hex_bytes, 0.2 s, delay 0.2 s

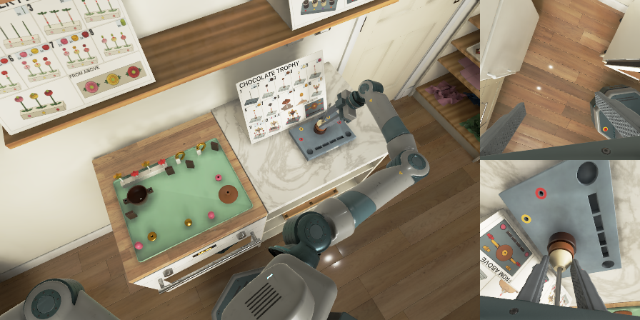R 353 1109 755, -50 86 3, -7 0 -100, 40. L -661 992 -233, 0 100 0, 52 0 85, 128. Base. Camera 2063, -1 89 46, 100 2 0

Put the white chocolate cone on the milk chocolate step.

8077FB7FE8008008009AF800800800800800800000800800800
